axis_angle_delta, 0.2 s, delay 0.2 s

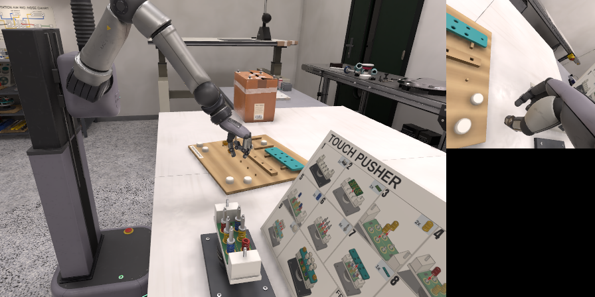R 503 -345 869, 0 -1 -100, 88 -47 0, 11, tips 13 23 105, 13 56 105, 6 36 62, -8 33 55. Base. Camera 303 -1099 1220, 18 90 -39, 98 -19 2

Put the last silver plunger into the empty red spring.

position: 2.2 10.6 -1.0; rotation: -0.01 0.02 1.00 5.6; gripper: 1.1; thumb: 0.0 -0.1 0.0; index: 0.0 0.0 0.0; middle: 0.0 0.1 0.0; ring: 0.0 0.0 0.0
base: 0.0 0.0 0.0
